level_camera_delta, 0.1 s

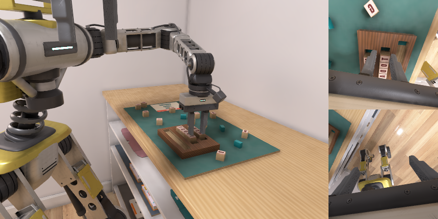R -111 4 360, 0 100 0, -26 0 -97, 110. L 108 294 639, 0 100 0, -95 0 -30, 30. Base. Camera 365, 1 33 94, 100 -2 0

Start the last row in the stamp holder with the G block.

R500500500 L529499469500539500500
